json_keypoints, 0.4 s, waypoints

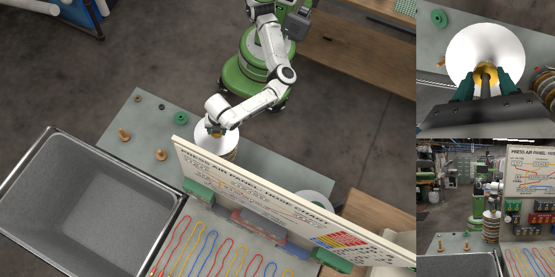R 906 54 329, 0 0 -100, -36 93 0, 52. Base. Camera 1382 264 1548, -33 -17 -93, -44 90 -1
{"arm": {"points": [905.6, 54.4, 448.7, 918.6, 21.1, 328.7, 892.8, 87.8, 328.7]}, "base": [0.0, 0.0, 0.000]}

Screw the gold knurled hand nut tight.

{"arm": {"points": [905.5, 54.7, 449.2, 896.2, 25.3, 329.2, 914.9, 83.9, 329.2]}, "base": [-0.1, 0.0, 0.000]}
